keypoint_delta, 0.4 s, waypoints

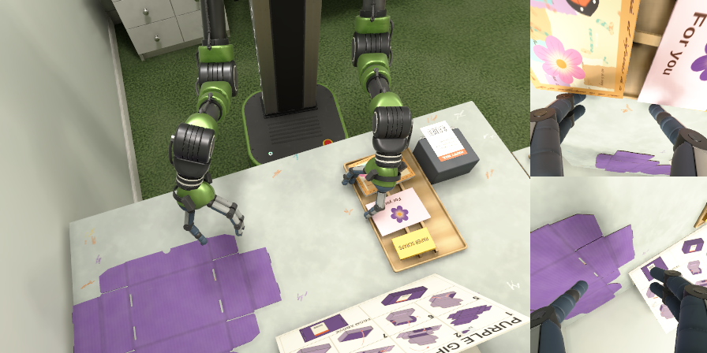R -171 844 304, 40 74 -54, 91 -41 12, 86, tips 0 -52 145, 12 51 146, -12 51 146. L 180 944 432, -36 93 -11, 38 4 -92, 89, tips 0 52 147, 12 -53 148, -12 -55 148. Base. Camera 974, -7 88 47, 100 8 0

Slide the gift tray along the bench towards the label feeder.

R500500500496502499504499500t500499500i500500500m500500500 L509502505505500492497499511t500507499i500495499m500497499 B500500500
